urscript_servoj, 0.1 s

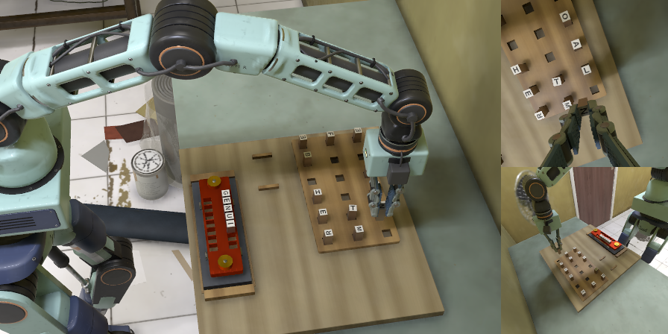R joints 16 57 9 60 -9 63 -90, 667 -130 129, 1 0 -100, 99 -12 1, 14. Torso joints 409. Base. Camera 324 -823 1162, 9 62 -78, 99 -15 0
servoj([0.2825, 0.9889, 0.1651, 1.0492, -0.1558, 1.1053, -1.5776])
rq_move(229)
set_torso([0.409])
set_base([0.000, 0.000, 0.0000])

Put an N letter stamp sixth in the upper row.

servoj([0.3191, 0.8382, 0.1746, 1.3366, -0.1584, 0.9763, -1.5889])
rq_move(255)
